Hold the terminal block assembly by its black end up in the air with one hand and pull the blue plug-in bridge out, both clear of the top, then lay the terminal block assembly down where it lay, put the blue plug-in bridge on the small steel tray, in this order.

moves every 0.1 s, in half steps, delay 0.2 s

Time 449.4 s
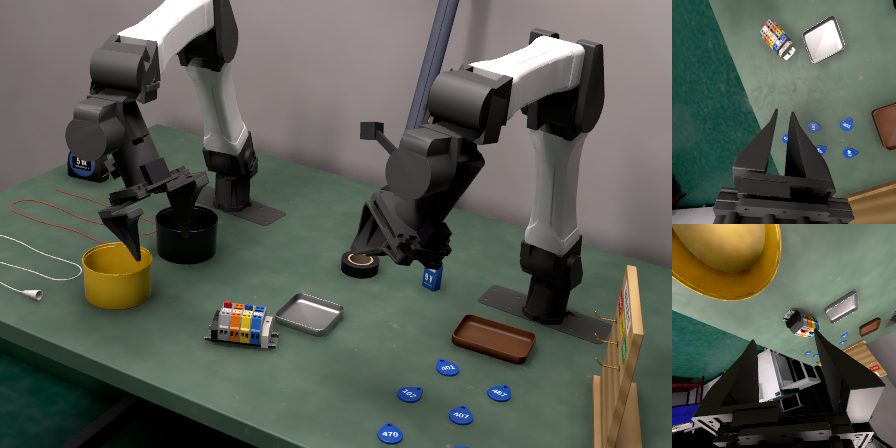C526 R450661546545587478574478563075 L514643515465593513586526543017

R539506467483460490500 L473464531520472509500
R540510470484460488500 L476460530520472509500
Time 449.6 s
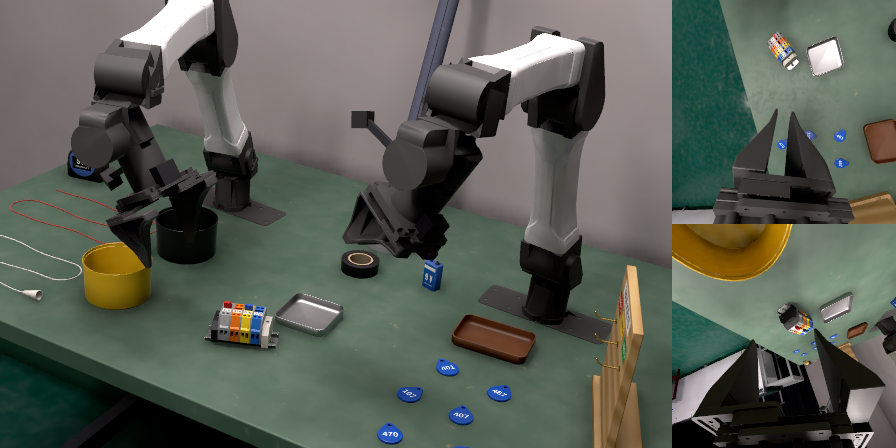C526 R453662543550584479565480573075 L511640517462591515581525552017

R539514471484460488500 L474460529520474509500
R536524472484458488500 L473460528520474509500
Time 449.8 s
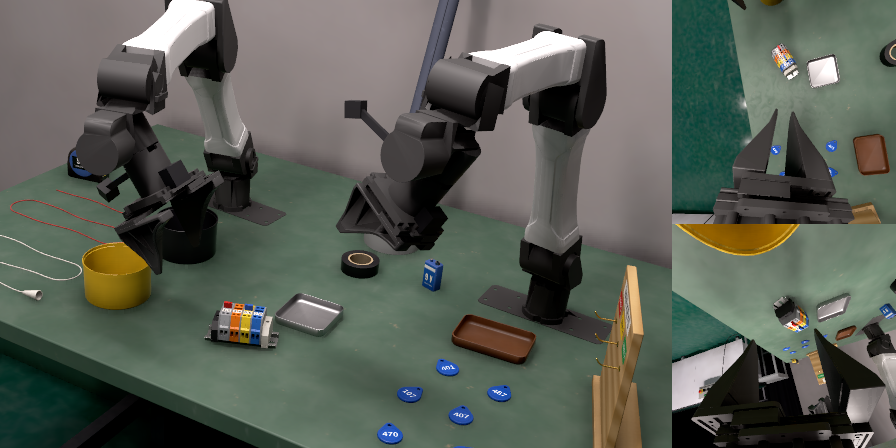C526 R456662540554582481555483582075 L508637519459590518576522562017

R535534474483458490500 L474462527518476508500
R531538478485464489500 L477464524517478507500
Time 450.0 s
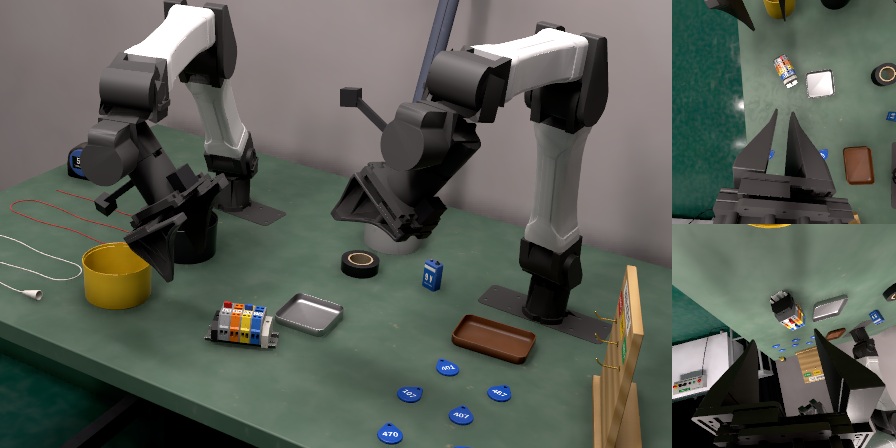C526 R459663538559579484543486589075 L506634521456587520569520569017

R525532484489472491500 L482470520515482506500
R517520486492482493500 L487478515
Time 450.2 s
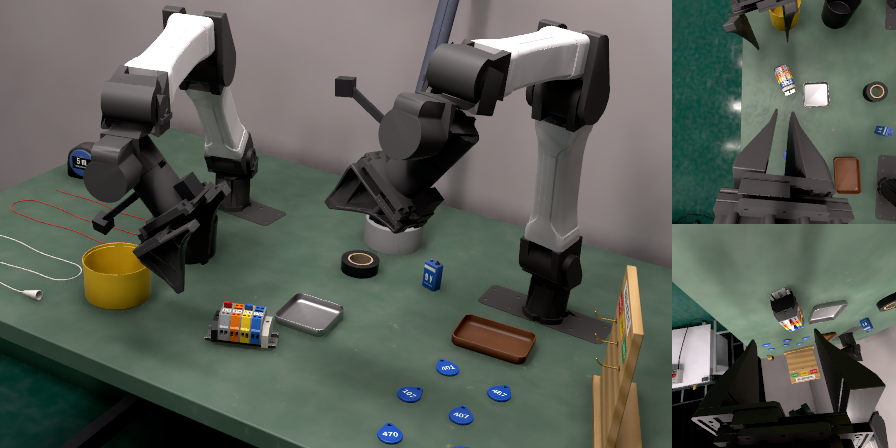C526 R462666535563576487531490595075 L504631523452585521563517576017

L492486509504496505500
hold
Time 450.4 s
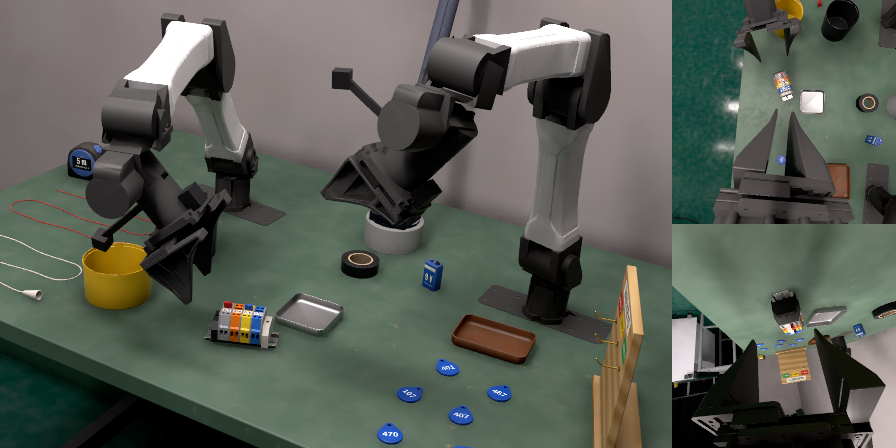C526 R463669534566575490523493597075 L502629524450584522559514580017

hold
R508508498499496497500
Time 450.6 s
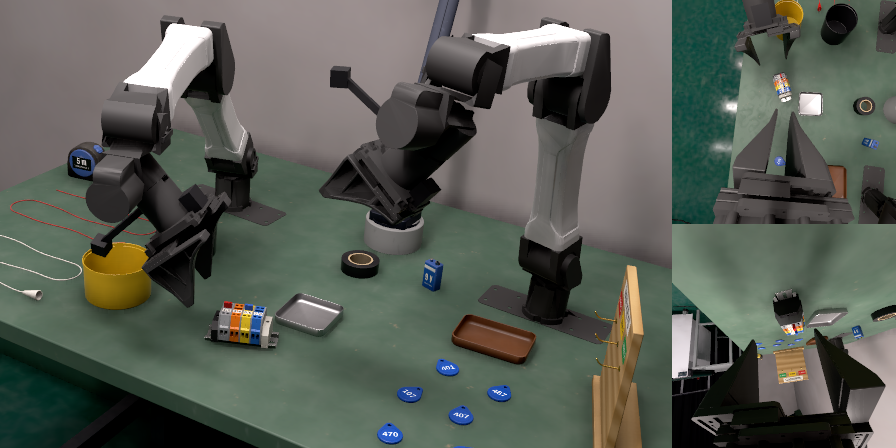C526 R463669534566574490521494597075 L502629525450584522558513581017

R512520500498492495500
R517538503499486493500
R523556504499482490500
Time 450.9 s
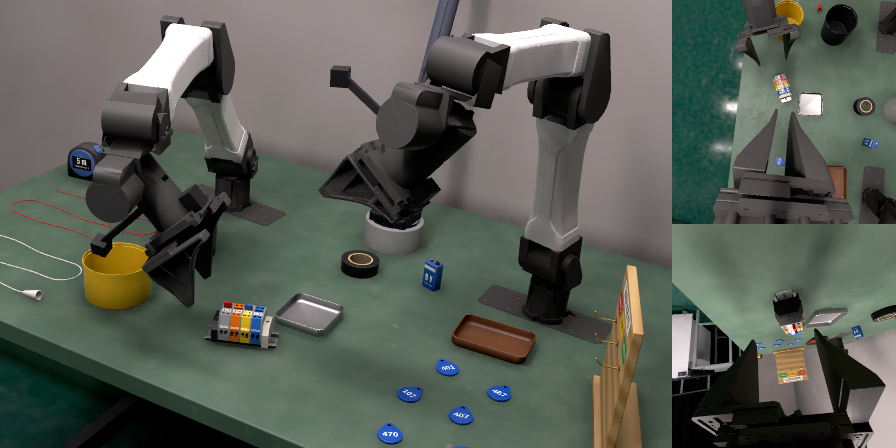C526 R463669534566574490521495598075 L502629525450584522558513581017

R526566503500482488496
R522564501500486491500
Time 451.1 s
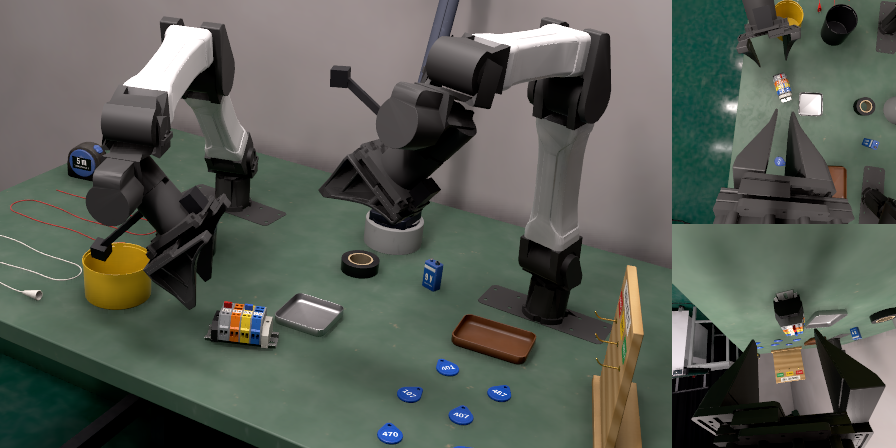C526 R464671533567573491518496598075 L502629525450584522558513581017

R521558500501490494500
R517550503
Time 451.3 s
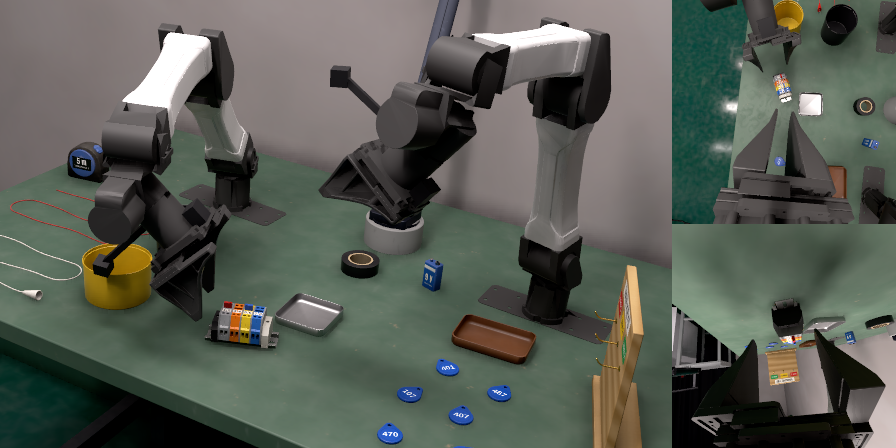C526 R466676534570571494512496599071 L502629525450584522558513581017

R516546504503496495487
R513540505
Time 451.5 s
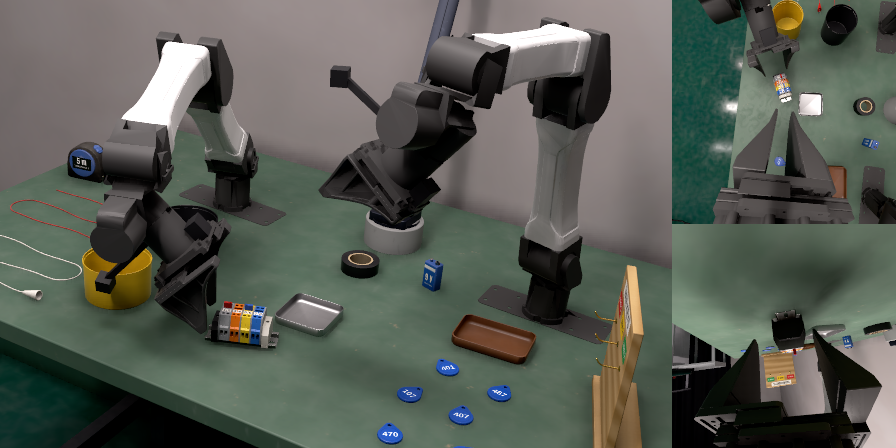C526 R467681534571571497509496600071 L502629525450584522558513581017

R511534504
R510526503
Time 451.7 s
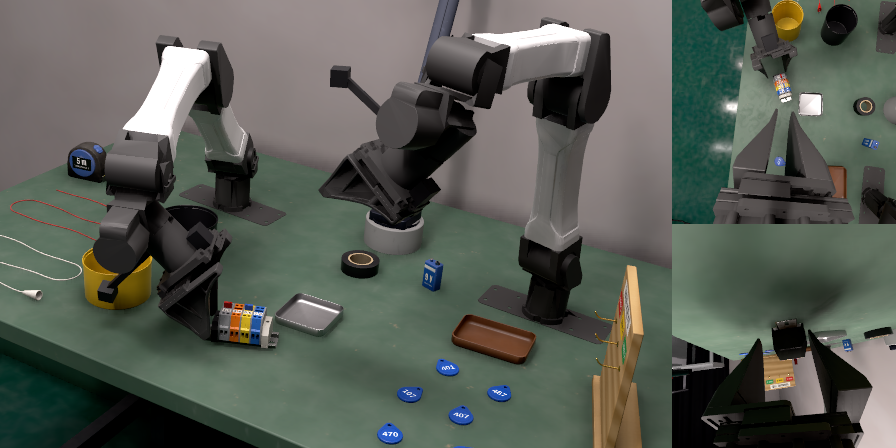C526 R468684534571570497508496600058 L502629525450584522558513581017

hold
hold
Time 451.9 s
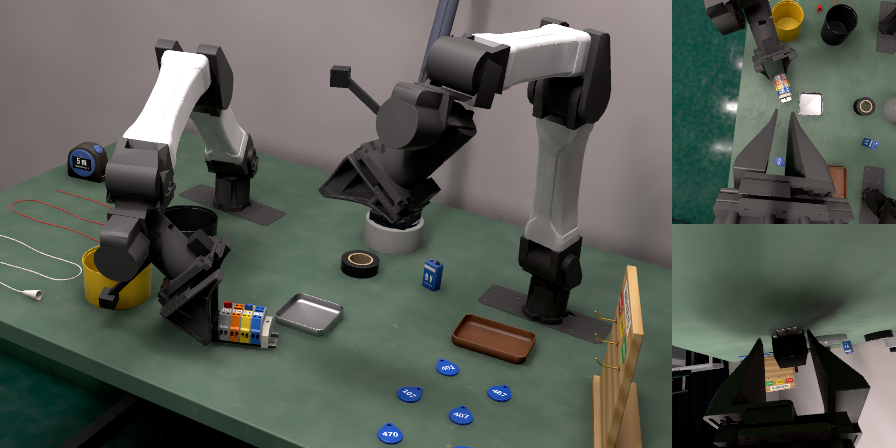C526 R468686534571570498508495600058 L502629525450584522558513581017

R510514503502498497485
hold
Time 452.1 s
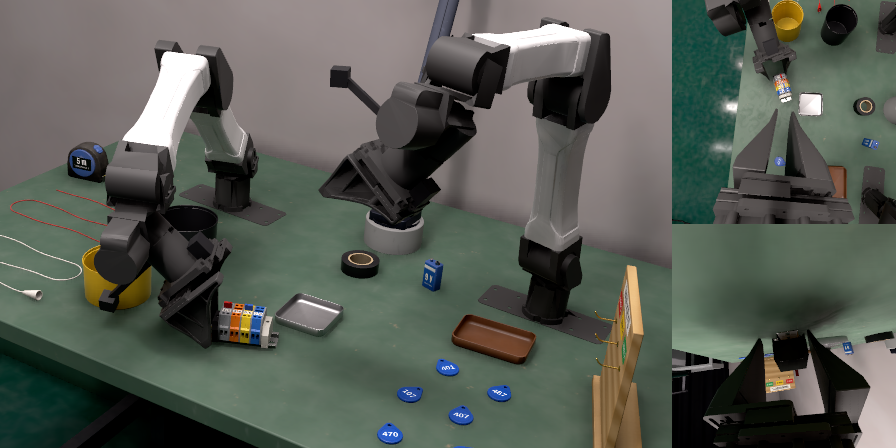C526 R468687534571570498508495600058 L502629525450584522558513581017

hold
hold
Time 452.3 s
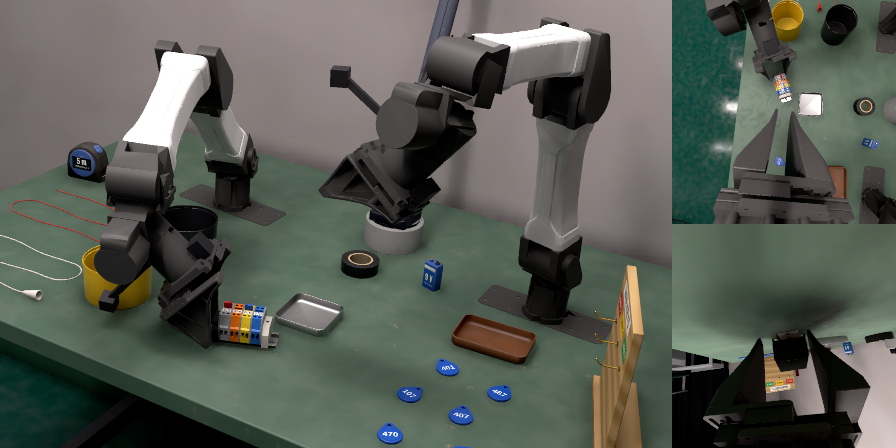C526 R468687534571570498508495600056 L502629525450584522558513581017

R511512501
R516504500499498497500
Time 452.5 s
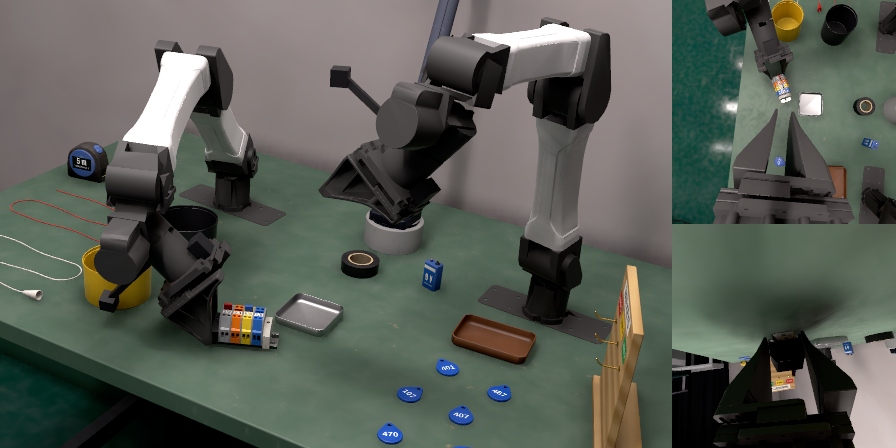C526 R468686534571570498508495600043 L502629525450584522558513581017

R520494497497498498500
R520494497
R521496500499500497500
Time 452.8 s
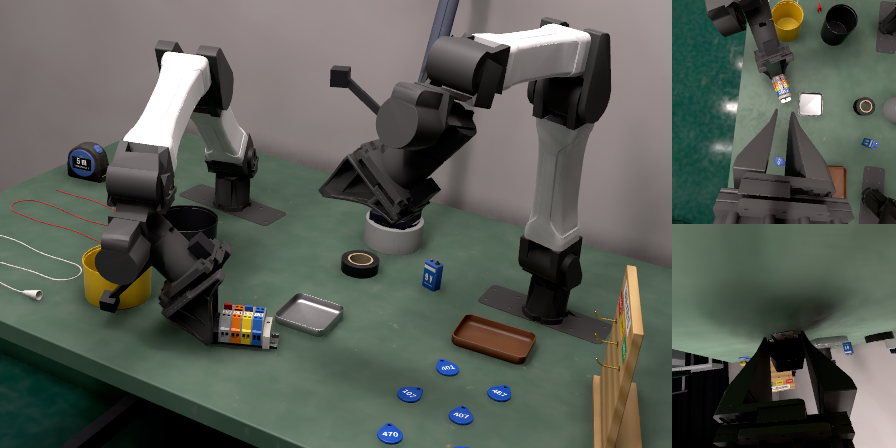C526 R469686534571570498508495600043 L502629525450584522558513581017

R521496500499500497460
R518496501499498497460
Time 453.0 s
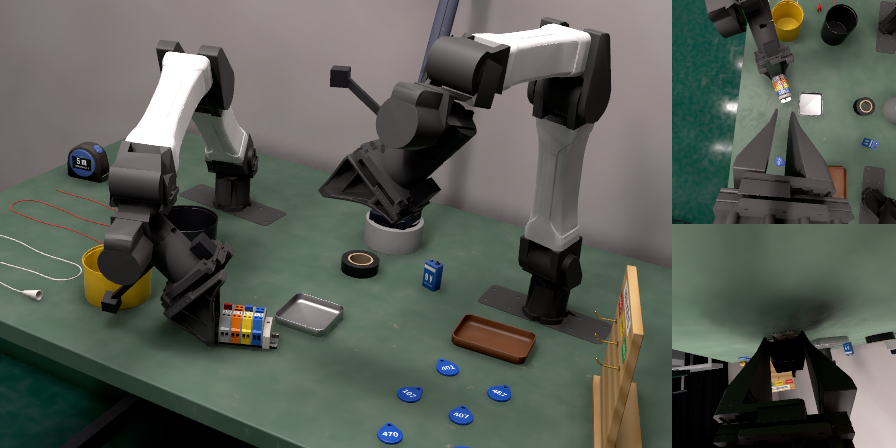C526 R469686534571570497508496600043 L502629525450584522558513581017

R518496501499498497460
R517496498499498497490
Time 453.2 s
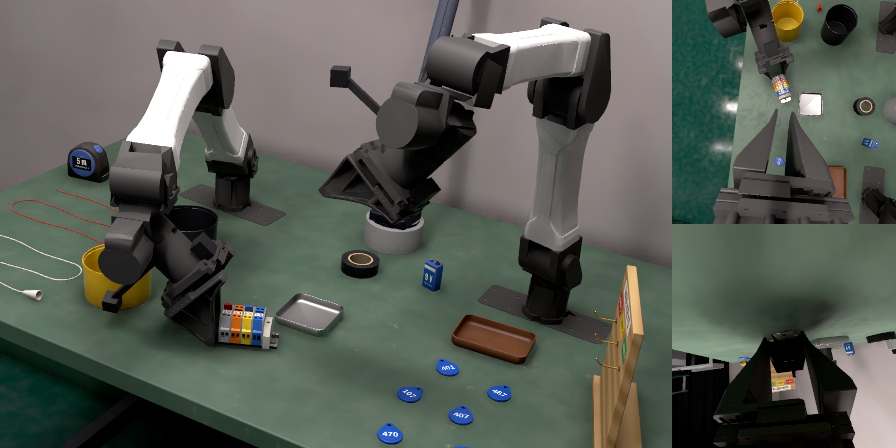C526 R469686534571570497509496600041 L502629525450584522558513581017

R514496499499498497490
R510496499499498497490
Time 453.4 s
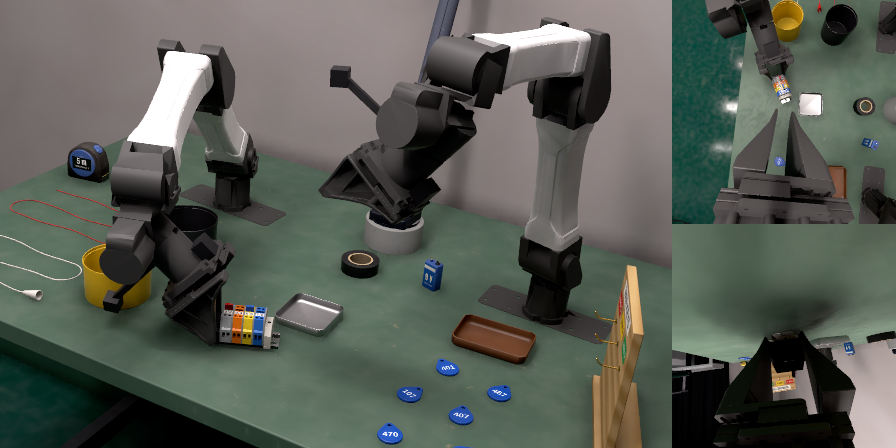C526 R470686534571570497508495600041 L502629525450584522558513581017

hold
hold
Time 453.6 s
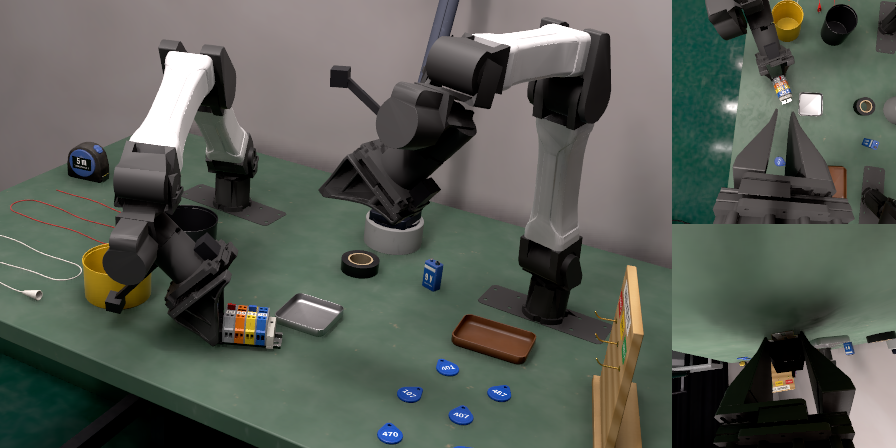C526 R470687534571570498508495600041 L502629525450584522558513581017

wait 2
R509474496498502499500
R509448496497506501500
R515416494495512504500
R523386492492518507500
